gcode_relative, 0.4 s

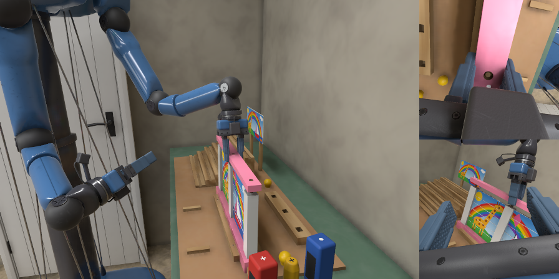R 383 -159 309, 32 93 19, 79 -37 49, 94. L 594 50 267, 9 -19 -98, -90 -45 0, 35. Base. Camera 785 -752 581, -31 91 -29, 95 31 -3

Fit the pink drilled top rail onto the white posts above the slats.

T2 G91 G1 X-0.3 Y-0.2 Z-14.5 A0.1 B-0.3 C0.0 S60.5
